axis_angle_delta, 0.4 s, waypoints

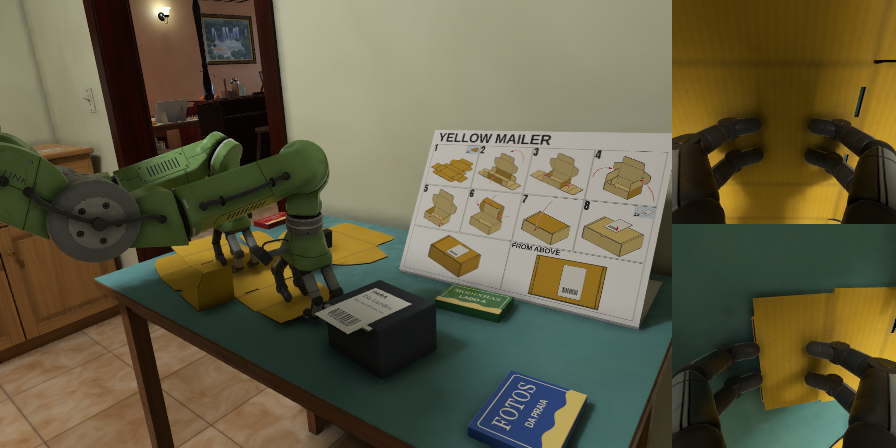R 479 -192 5, 1 14 -99, 7 99 14, 45, tips 18 -31 131, 18 30 131, -18 30 131, -18 -32 131. L 501 87 1, 1 0 -100, 9 100 0, 44, tips 18 30 131, 18 -30 131, -18 -30 131, -18 30 130. Base. Camera 40 -821 388, 61 73 -29, 75 -66 -8

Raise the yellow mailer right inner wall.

right position: -0.1 1.4 3.0; rotation: 0.70 0.67 -0.25 0.2; gripper: 4.3; thumb: 0.0 0.2 0.0; index: 0.0 0.0 0.0; middle: 0.0 0.0 0.0; ring: 0.0 0.3 -0.1
left position: -0.3 0.1 -0.5; rotation: 0.21 0.96 0.18 0.3; gripper: 4.9; thumb: 0.0 0.0 0.0; index: 0.0 -0.5 0.2; middle: 0.0 -0.1 0.0; ring: 0.0 0.4 0.3
base: 0.0 0.0 0.0
